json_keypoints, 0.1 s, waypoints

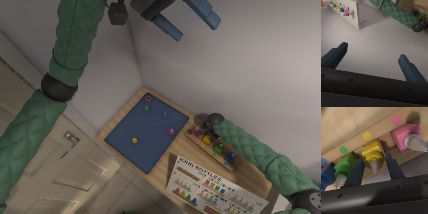R 764 -428 110, 0 0 -100, 68 73 0, 46. L 659 -282 912, 0 -75 -67, 42 61 -68, 110. Base. Camera 335 -315 1169, 46 17 -87, 25 -97 -6
{"right": {"points": [763.7, -427.5, 230.4, 741.2, -451.8, 110.4, 786.3, -403.9, 110.3]}, "left": {"points": [658.6, -192.3, 992.2, 686.1, -242.4, 868.3, 631.7, -321.2, 956.2]}, "base": [0.0, 0.0, 0.000]}

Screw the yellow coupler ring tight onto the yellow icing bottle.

{"right": {"points": [763.6, -428.0, 230.4, 749.4, -444.8, 110.4, 777.6, -411.3, 110.4]}, "left": {"points": [659.1, -191.9, 991.9, 686.7, -242.0, 868.0, 632.4, -320.8, 955.9]}, "base": [0.3, 0.7, 0.000]}
